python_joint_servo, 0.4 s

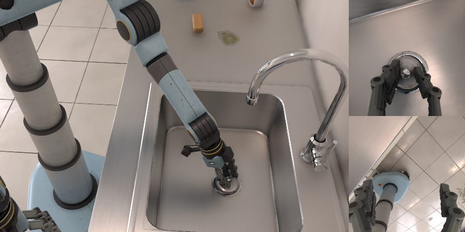R joints 30 0 86 0 -115 0, 515 -241 1025, 0 0 -100, 0 -100 0, 104. L joints 37 1 19 -17 -34 38, 584 302 765, 38 19 -90, 44 -90 0, 27. Torso joints 628. Camera 900 -191 1726, -49 42 -76, 66 76 0
right.servo_j([0.515, 0.000, 1.499, 0.000, -2.011, 0.000])
right.gripper.move(0.104)
left.servo_j([0.645, 0.026, 0.336, -0.302, -0.598, 0.665])
left.gripper.move(0.027)
torso.move(0.628)

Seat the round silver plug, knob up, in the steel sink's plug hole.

left.servo_j([0.631, 0.027, 0.370, -0.289, -0.617, 0.650])
left.gripper.move(0.035)
